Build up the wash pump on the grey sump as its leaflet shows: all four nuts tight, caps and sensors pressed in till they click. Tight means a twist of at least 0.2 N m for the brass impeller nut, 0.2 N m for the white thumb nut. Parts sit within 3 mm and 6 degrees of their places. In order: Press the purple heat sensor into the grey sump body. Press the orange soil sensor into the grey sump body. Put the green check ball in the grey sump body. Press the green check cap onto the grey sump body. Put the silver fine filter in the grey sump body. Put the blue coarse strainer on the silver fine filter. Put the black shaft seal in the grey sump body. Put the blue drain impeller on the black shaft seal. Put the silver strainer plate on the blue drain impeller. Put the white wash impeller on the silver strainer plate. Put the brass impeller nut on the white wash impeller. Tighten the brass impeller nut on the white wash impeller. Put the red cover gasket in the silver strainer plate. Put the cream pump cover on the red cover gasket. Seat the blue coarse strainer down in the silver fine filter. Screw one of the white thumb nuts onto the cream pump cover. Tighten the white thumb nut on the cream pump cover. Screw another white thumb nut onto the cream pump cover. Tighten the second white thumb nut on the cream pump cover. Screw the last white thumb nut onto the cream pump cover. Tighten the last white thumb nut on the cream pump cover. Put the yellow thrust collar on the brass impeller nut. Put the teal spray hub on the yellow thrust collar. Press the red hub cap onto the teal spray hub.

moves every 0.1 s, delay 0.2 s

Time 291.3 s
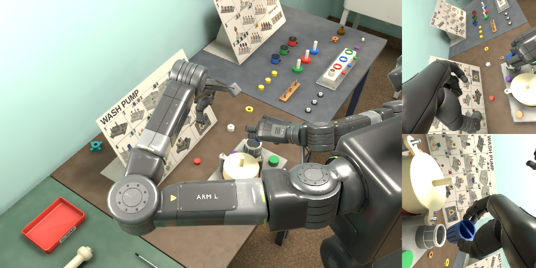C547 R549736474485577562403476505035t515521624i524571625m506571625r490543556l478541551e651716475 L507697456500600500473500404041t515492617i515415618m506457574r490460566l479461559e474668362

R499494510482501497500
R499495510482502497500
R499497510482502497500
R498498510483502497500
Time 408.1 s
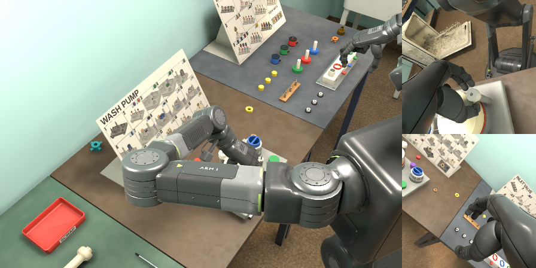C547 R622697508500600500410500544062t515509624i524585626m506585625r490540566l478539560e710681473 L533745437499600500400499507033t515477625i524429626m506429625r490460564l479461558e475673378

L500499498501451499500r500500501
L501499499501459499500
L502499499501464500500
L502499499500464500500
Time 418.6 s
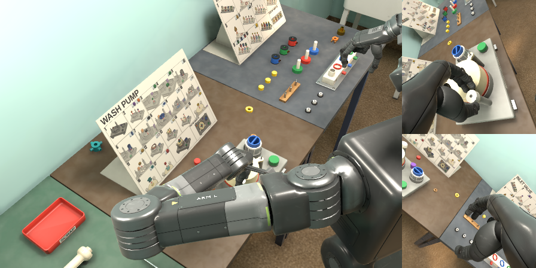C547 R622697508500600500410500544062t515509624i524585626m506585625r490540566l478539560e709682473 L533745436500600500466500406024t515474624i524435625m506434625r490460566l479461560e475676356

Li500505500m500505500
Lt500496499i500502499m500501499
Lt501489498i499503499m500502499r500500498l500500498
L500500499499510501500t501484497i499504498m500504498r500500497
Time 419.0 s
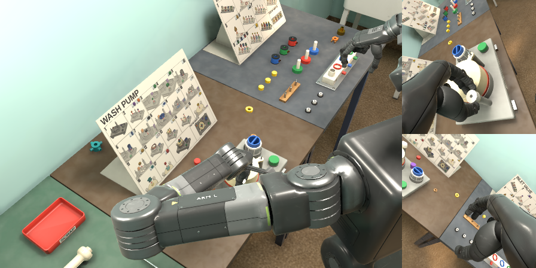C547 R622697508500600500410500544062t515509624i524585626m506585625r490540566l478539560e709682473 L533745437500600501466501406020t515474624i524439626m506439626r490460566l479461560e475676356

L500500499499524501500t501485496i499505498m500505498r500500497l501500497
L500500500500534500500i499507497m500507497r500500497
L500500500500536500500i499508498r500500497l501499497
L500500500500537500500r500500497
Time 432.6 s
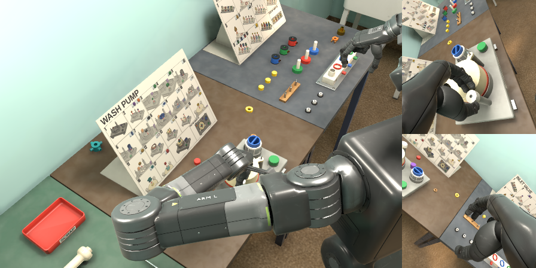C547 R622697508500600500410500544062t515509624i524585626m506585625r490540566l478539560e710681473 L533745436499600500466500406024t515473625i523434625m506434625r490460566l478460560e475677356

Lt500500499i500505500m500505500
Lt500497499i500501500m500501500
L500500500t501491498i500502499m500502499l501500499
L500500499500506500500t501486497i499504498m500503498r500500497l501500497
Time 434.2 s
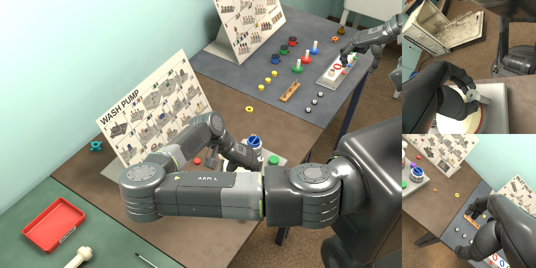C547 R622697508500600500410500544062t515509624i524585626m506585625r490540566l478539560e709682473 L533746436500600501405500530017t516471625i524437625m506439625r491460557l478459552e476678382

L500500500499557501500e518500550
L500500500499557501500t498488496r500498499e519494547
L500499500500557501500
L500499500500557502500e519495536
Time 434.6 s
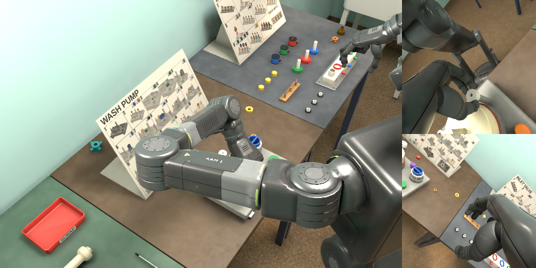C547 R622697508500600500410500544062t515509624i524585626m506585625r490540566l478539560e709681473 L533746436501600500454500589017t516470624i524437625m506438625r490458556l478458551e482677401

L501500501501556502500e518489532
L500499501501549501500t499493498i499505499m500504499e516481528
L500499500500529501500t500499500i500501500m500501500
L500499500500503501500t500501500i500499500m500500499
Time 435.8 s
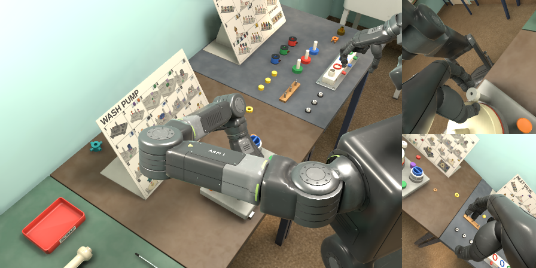C547 R622697508500600500410500544062t515509624i524585626m506585625r490540566l478539560e710681473 L533746437499600500430499572032t516476624i523429625m506429625r490459560l478460554e480675396

L499500498501444500500r500499503l500500502e487496449
L500500498501445500500r500500502
L500499498501444499500r500500502
L500498498501447499500l500500502
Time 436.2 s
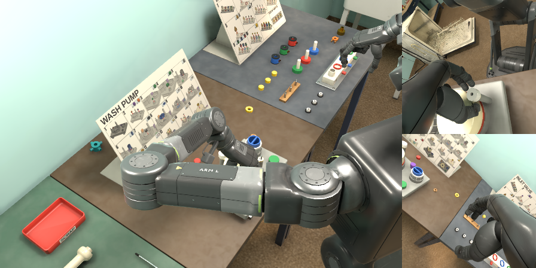C547 R622697508500600500410500544062t515509624i524585626m506585625r490540566l478539560e710682473 L533746437499600500400499501033t515477624i524429626m507429625r490460564l478460557e475673376

L501499498501454500500
L502500498501461500500l501500501e500495476
L502499499501464499500
L501499499500464499500l501501501e502506483
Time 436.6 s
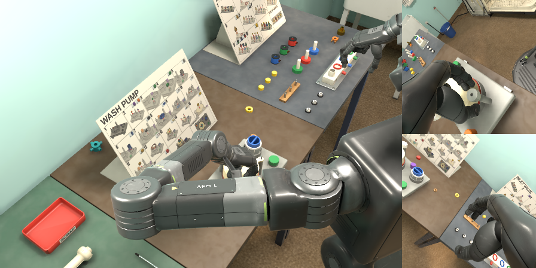C547 R622697508500600500410500544062t515509624i524585626m506585625r490540566l478539560e710682473 L533746436499600500421499439033t515477624i524429626m507429625r490460566l478460559e474672362

L501499499500464499500e504515486
L500499500500467500500t500497500i500504500m500503500
L500498501501478500500t500495500i500506500m500505500e502512495
Li500506500
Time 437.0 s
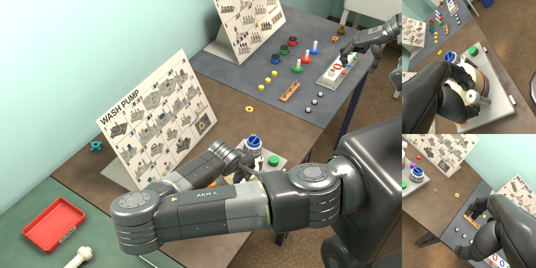C547 R622697508500600500410500544062t515509624i524585626m506585625r490540566l478539560e709681473 L533746436500600499459499409032t515476624i524430626m507430625r490460566l479461560e475675356

L500500500t500496500i500506500m500505500
Lt500501500i500506500m500505500
Li500506500m500505500
Li500506500m500505500
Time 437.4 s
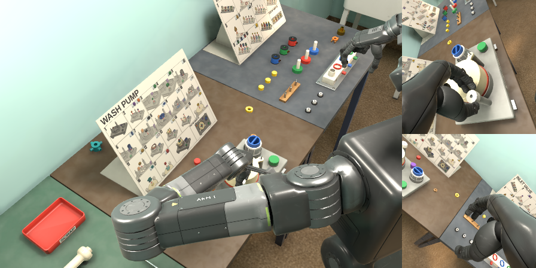C547 R622697508500600500410500544062t515509624i524585626m506585625r490540566l478539560e709682473 L533745436500600500466500406021t515473624i524438626m507436625r490460566l479461560e475677356

Li499501499m500505500
Lt500496499i499503498m500501499
L500500498500508500500t501490498i499505498m500502498r500500498l500500498
L499500498500522500500t501487497i499507498m499503497r500500497
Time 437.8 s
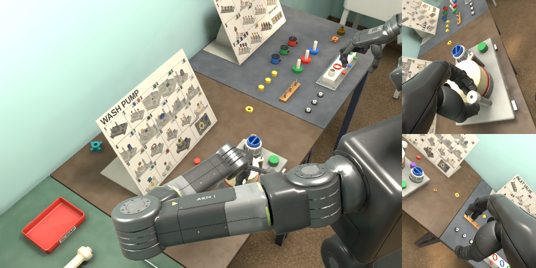C547 R622697508500600500410500544062t515509624i524585626m506585625r490540566l478539560e709682473 L533745437500600500466500406020t515475624i524440625m507439626r490460566l479461560e475677356

L499500499500533501500t501491498m499504498l501500497
L499500500500537501500r500500497
L499499500500537500500t500491498i498508498m500505499r500500497l501499497
L499499500499537500500t500490497i498509497m500505498r500500497e498497521
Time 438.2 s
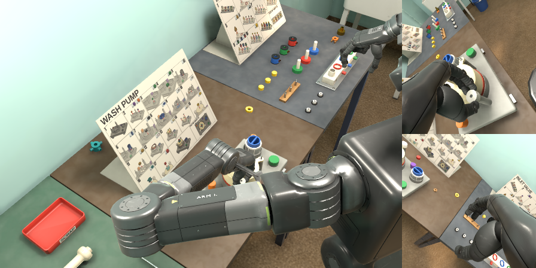C547 R622697508500600500410500544062t515509624i524585626m506585625r490540566l478539560e709682473 L533746436499600500433499426018t516472624i524439626m506439625r490460563l479461557e475675358

L499500500499542500500t500489497r500500497l500500498
L499500500500550500500t499489497m500505498r500500497l500500498
L499500500500555500500l500500498
L499500501500556500500r500499498l500499498
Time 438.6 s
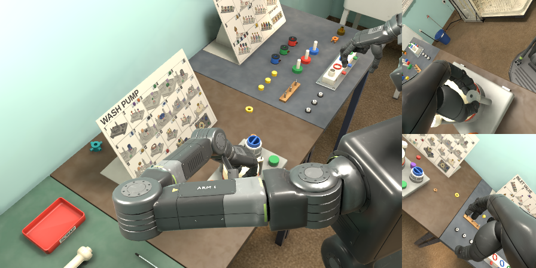C547 R622697508500600500410500544062t515509624i524585626m506585625r490540566l478539560e709682473 L533746436499600500403500476017t516472624i524439626m506439625r490460559l479461554e474676368

L499499501499556501500e510505553
L499499501500556501500
L499500501500558501500r499499499l500499499e515500551
L499500501500558501500e518497550
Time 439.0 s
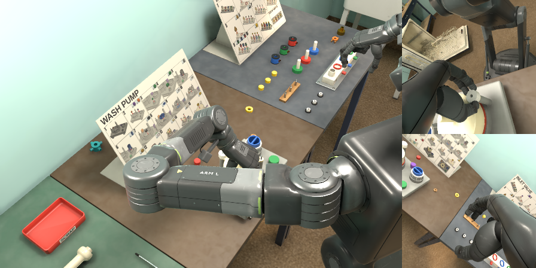C547 R622697508500600500410500544062t515509624i524585626m506585625r490540566l478539560e709681473 L533745436500600501414500551017t515472624i524439626m506439625r491459557l479460552e478678388

L499499501500557501500
L500499502500556501500r500498499e519494540
L500500502500557502500
L500499502500557502500e519485534
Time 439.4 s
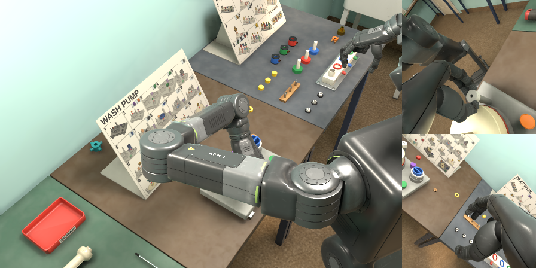C547 R622697508500600500410500544062t515509624i524585626m506585625r490540566l478539560e709681473 L533746436501600500476500597017t515471624i524439626m506439625r490458556l478459551e484677405

L500499502500546501500t499495499i499505499m500503499r499500500e515481526
L500499502500525501500t500501500i500501500m500501500r500501500
L500499502501496501500i500499500m500499500
L500500501501469500500t500502500m500499500
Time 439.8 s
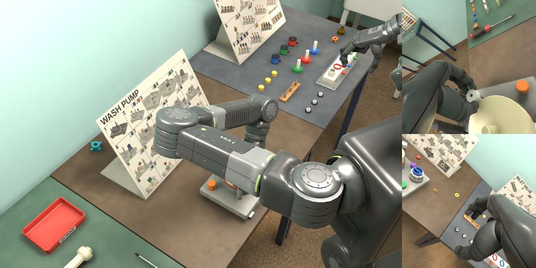C547 R622697508500600500410500544062t515509624i524585626m506585625r490540566l478539560e709681473 L533745436500600499535501594019t516471624i524438626m506438625r490457556l478459551e490672415

L499500501501451500500t500503500i500499499m500499499
L499500500501444500500t500504500i499499499m500499499e483504472
L500499500501443500500t500505500i499492499m500493499r500500503l500500502
L500499499501444499500t500503500i499492499m500493499r500501503l500501503
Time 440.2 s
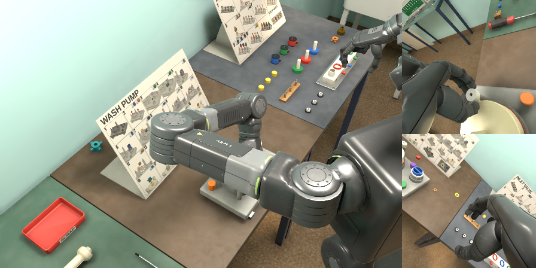C547 R622697508500600500410500544062t515509624i524585626m506585625r490540566l478539560e710681473 L533746437499600500479500598025t515475624i525435626m506435625r490458556l478459551e485674407

L500499498500443499500m500494500r500502507l501502506e481502456
L499499498500444499500t500500501i500499500m500499501r500501505
L500499498501444500500i500502501r500500504l500500503
L500499498501444500500r500500502l500500502e488495450
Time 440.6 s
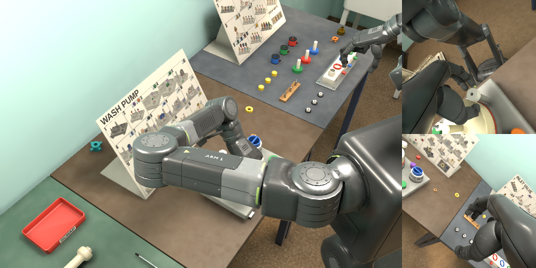C547 R622697508500600500410500544062t515509624i524585626m506585625r490540566l478539560e710682473 L533746437499600500416500553035t515478624i524427625m506428625r490460562l479461557e478674391

L500499498501444500500i500501500r500500502l500500502
L500499499501444499500r500500502
L500499498501449499500
L501499498501456500500
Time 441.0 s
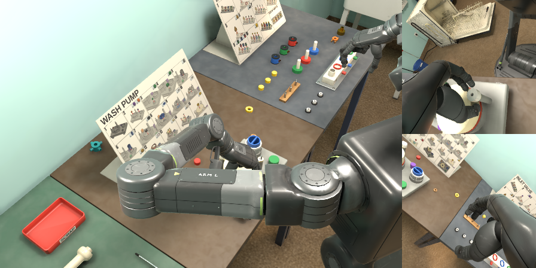C547 R622697508500600500410500544062t515509624i524585626m506585625r490540566l478539560e709682473 L533746437499600499403499478033t515477625i524429625m506429626r490460565l478461559e474673371

L501499499501462500500
L502500499501464500500
L501499499501463499500
L501499499501464499500e503513485
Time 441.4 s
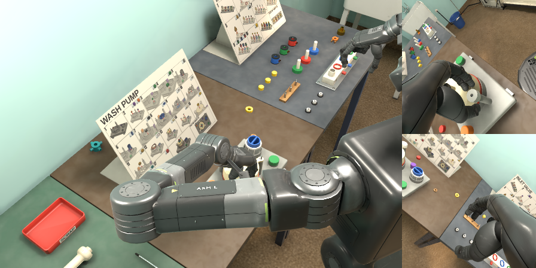C547 R622697508500600500410500544062t515509624i524585626m506585625r490540566l478539560e709682473 L533746436499600500431499428033t515477625i524429625m506429626r490459566l479461559e474672360

L500499500501469500500t500495500i500504500m500505500e503518489
L500499500500481500500t500494500i500505500
Lt500494500i500505500m500506500
L500499501500499500500t500495500i500505500m500506500
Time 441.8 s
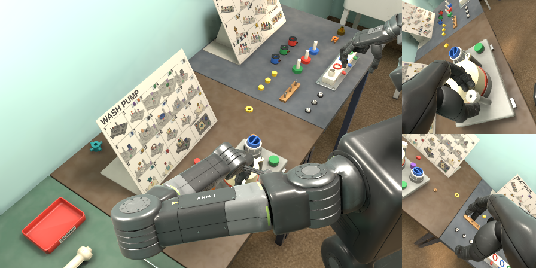C547 R622697508500600500410500544062t515509624i524585626m506585625r490540566l478539560e710681473 L533746436500600500465500406026t515474625i524432625m506433626r490459566l479461559e475677356

Lt500500499i500505500m500506500
Li500505500m500506500
Li500505500m500501499
Li500506500
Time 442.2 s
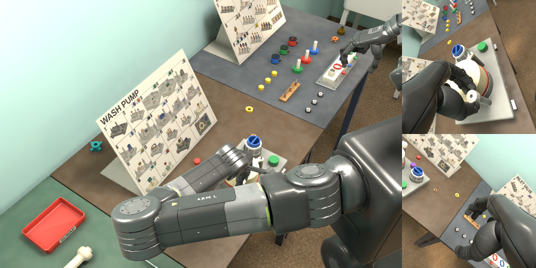C547 R622697508500600500410500544062t515509624i524585626m506585625r490540566l478539560e710681473 L533745436500600500466500406020t515474624i524438626m506438626r490459566l479461559e475677356

L500500499500501500500t500496499i500501499m500503498
L500500499500511500500t500491498i499503498m500506498r500500498l500500498e499493502
L500500499500524501500t500493499i499501499m500504499r500500497e497485506
L499499499500532501500t500493499i499503499m500504499l501500497
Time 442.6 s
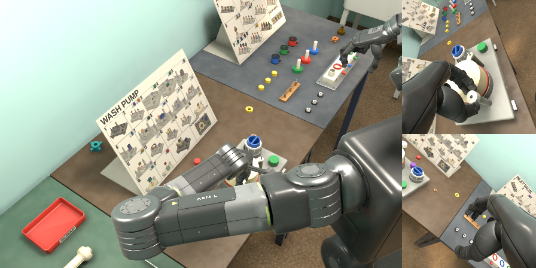C547 R622697508500600500410500544062t515509624i524585626m506585625r490540566l478539560e710681473 L533746436500600500461500408019t515473624i524439625m506439625r490459565l478461559e475676356

L499499499500535500500t499492499i499504499m500505499r500500497e498487514
L499500500500535500500t498491498i499506498r500500497l501499498
L499499500500536500500t497490498i499507498m500506498l500499498
L499500500499541500500t497489497r500500497l500500498
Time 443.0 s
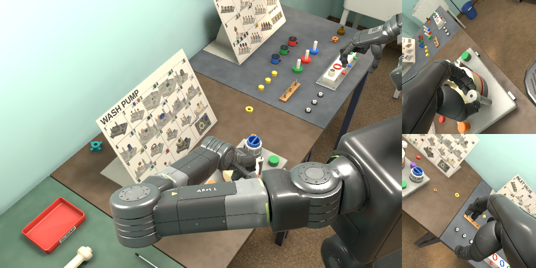C547 R622697508500600500410500544062t515509624i524585626m506585625r490540566l478539560e710681473 L533746436499600500424500435018t518472624i524438626m506440625r490459561l479460556e474671361

L499500500499547500500i499508498m500507497l500500498
L500500500500552500500t496489497r500499497l500499498
L500500500500554500500l500499498e506505547
L499500500500554501500l500499498
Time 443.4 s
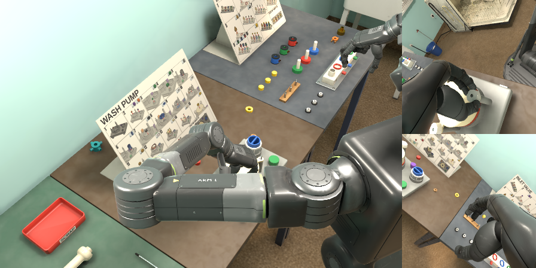C547 R622697508500600500410500544062t515509624i524585626m506585625r490540566l478539560e710681473 L533745436500600501400500492017t518471624i524438626m506440625r490459558l479460553e474673374

L499500500499553501500r499499499
L499500500499553501500e515501549
L499500500500554501500
L499500501500554501500t494489496r500499499
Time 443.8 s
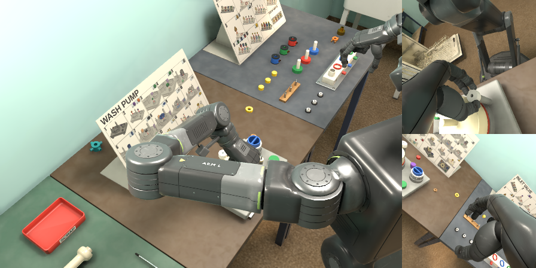C547 R622697508500600500410500544062t515509624i524585626m506585625r490540566l478539560e709682473 L533745436501600500421500561017t518471624i524438626m506440625r490458557l478459551e478674392

L499500501500554501500e520493542
L498500501500553502500
L498500500501553502500
L498500501500537502500
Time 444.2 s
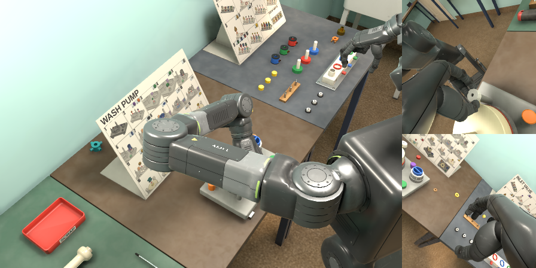C547 R622697508500600500410500544062t515509624i524585626m506585625r490540566l478539560e709682473 L534745436501600500483500599017t517471624i524437626m506441625r490457556l478459551e486671408

L497499501500517501500t497491498i498510497m500505498
L496500502501504501500
Lt502492498i499512496
Lt502492498
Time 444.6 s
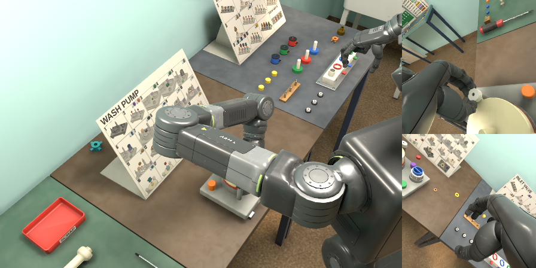C547 R623697508500600500410500544062t515509624i524585626m506585625r490540566l478539560e709682473 L534745436501600499516501599015t512469623i523436626m506443625r490457556l478459551e489671413

L496500502501501501500i499510496
L496500503501510501500t502492498i498509497e503495505
L496500503501520501500i498511497
L496499503501518501500
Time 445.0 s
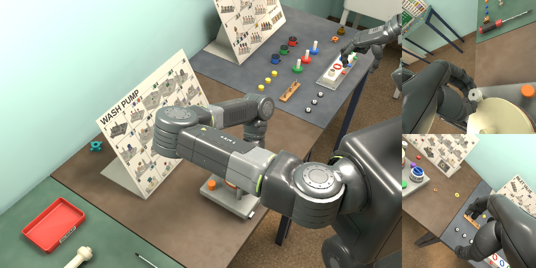C547 R622697508500600500410500544062t515509624i524585626m506585625r490540566l478539560e709681473 L534745436501600499520500598015t513470623i524436626m506443624r490457556l478459551e489671414

L495499503501510501500
hold
hold
Lt500493498i499511496m500501499
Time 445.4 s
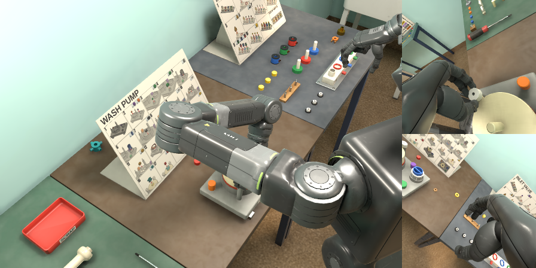C547 R623697508500600500410500544062t515509624i524585626m506585625r490540566l478539560e709681473 L534745436501600499536500593015t515470623i524436626m506444624r490457556l478459551e490670415

L496500503501497501500t500497500i499504499m500501500
L496500503501480501500t501500500i500499500m500500499
L496500503501461501500t500501500i500498500m500499500
L496500502501450501500t501502500i500498500m500499500e485505477
L497500501501448501500t501502500i500498500m500499500e482502471
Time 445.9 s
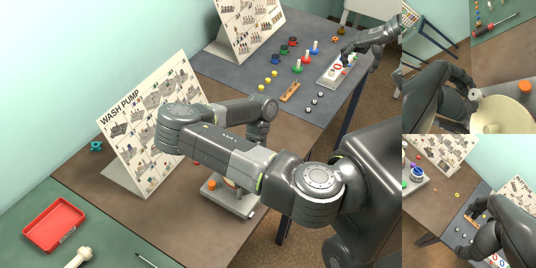C547 R622697508500600500410500544062t515509624i524585626m506585625r490540566l478539560e709681473 L534745436500600500511500599018t514471624i524434626m505441625r490457556l478459551e488671412

L498500500501447501500t501505500i500496500m500497499r500500501
L499500500501447500500t500508500i500493499m501489499r500502503l501502503
L499500499500447500500t500505500i500495499m501488499r500502506l500502505e482501459
L499499499500451500500i500498499m501492500r500500505l500501504
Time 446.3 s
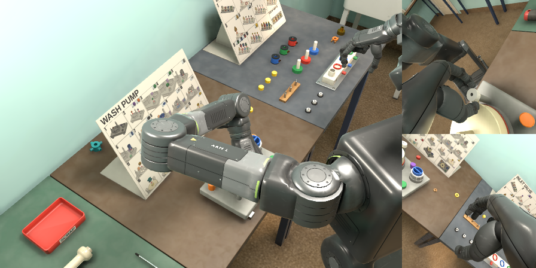C547 R622697508500600500410500544062t515509624i524585626m506585625r490540566l478539560e709681473 L533746437499600500442500581029t515476624i524430626m506435625r490458557l478459552e481673400

L500499498500467500500m500499501r500500503l500500502
L500499499r500500502l500500502
L500500499501497500500r500500502
Lt500500501r500500502
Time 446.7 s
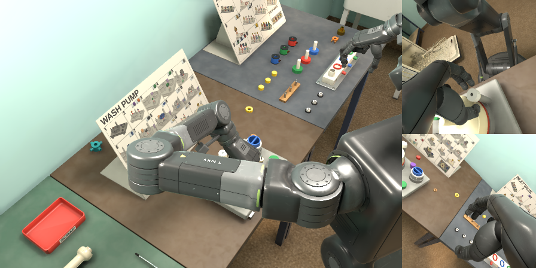C547 R622697508500600500410500544062t515509624i524585626m506585625r490540566l478539560e710681473 L533745436499600500411500546035t515478624i524428625m506428626r490459562l478460556e477673389

Lr500500502l501500502
L500499499t500499500i500502500m500504499r500501502l501500502
Lt500495500i500504501m500506500r500501502
Lt500495500
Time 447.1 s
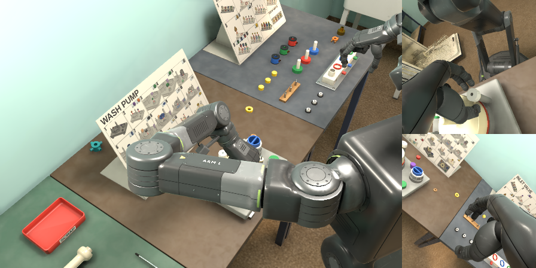C547 R622697508500600500410500544062t515509624i524585626m506585625r490540566l478539560e710681473 L533746437499600500411499546035t515478625i524428625m506429626r490459565l479461559e477673388

Lt500496500i500505500m500505500
Lt500496500i500507500m500506500
Lt500495500i500507500m500506500
Li500502500m500505500
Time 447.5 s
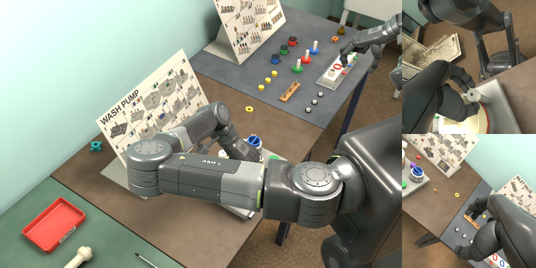C547 R622697508500600500410500544062t515509624i524585626m506585625r490540566l478539560e710681473 L533746437499600500411499546023t515473624i524434626m506436626r490460566l479461559e477673388

Lt500500499i499503499m500502499
Lt501489497i498508498m500506497r500500499l500500499
Lt502479493i498513496m500510495r500500497l500500497
Lt503472489i498517494m499514493
Lt503472489i497517494m499514493r500500497
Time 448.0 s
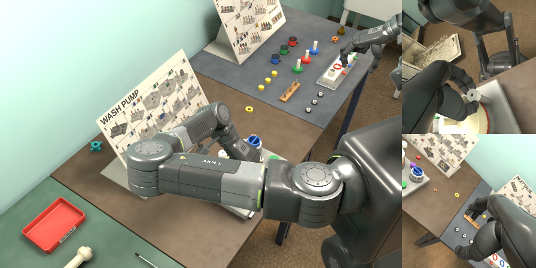C547 R622697508500600500410500544062t515509624i524585626m506585625r490540566l478539560e710681473 L533746436499600500411499546017t515470624i524437626m506439625r490460565l479461558e477673388

Lr500500497l501499498
Ll501499498
Lr500500497l501499498
L500499499500501500500r500500497l500500498
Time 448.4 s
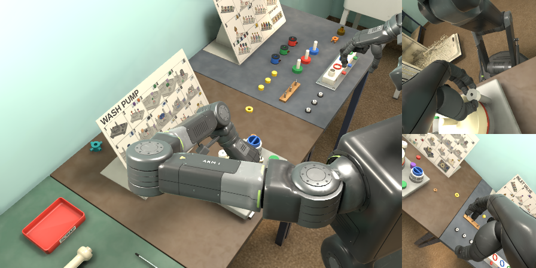C547 R622697508500600500410500544062t515509624i524585626m506585625r490540566l478539560e710681473 L533746437499600500411499546016t515469624i524437626m506439625r490460561l479460555e477673388

L500499499500506500500
L499499498500511500500r500499497l500500498
L499499498500514500500
L499499498500514500500
L499499498500510500500m500513494r499499499l500499499
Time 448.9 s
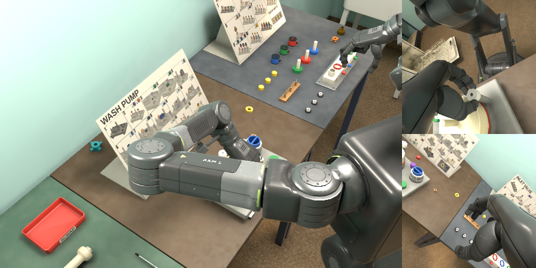C547 R622697508500600500410500544062t515509624i524585626m506585625r490540566l478539560e710681473 L533746437500600500416500554016t516469624i524437626m505439625r490460558l479460552e478673391

hold
hold
L498499497500506501500t499473489i498518493r500498499e502497506
L498499497500512501500
